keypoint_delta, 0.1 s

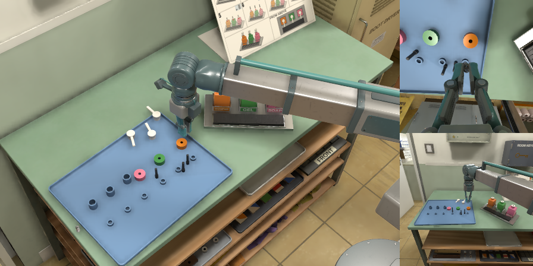R -32 1076 895, 0 100 -1, 65 1 76, 8. Base. Camera 1184, 1 77 63, 100 -1 0

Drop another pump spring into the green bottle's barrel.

R551490546501500507497500497
